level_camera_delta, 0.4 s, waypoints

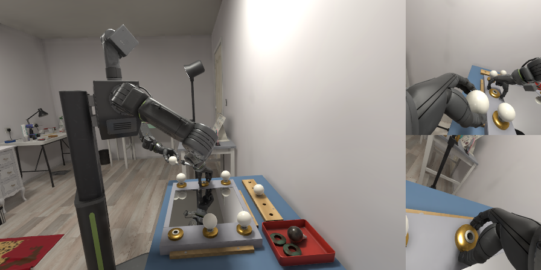R -9 458 945, 0 100 0, 59 0 81, 56, tips 12 5 104, 20 74 106, 5 72 105, -9 36 47, -19 35 43. L -189 359 1049, 40 58 -71, -87 0 -49, 43, tips 12 -10 104, 20 -66 105, 4 -65 105, -8 -36 47, -18 -35 43. Base. Camera 506, -1 20 98, 100 4 0

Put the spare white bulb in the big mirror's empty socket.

R514443496505509510510t500495500i500504500m500507500r500499505l501498506 L500500500500500500485t501481497i499509499m501510497r500501500l501501501 B500500500
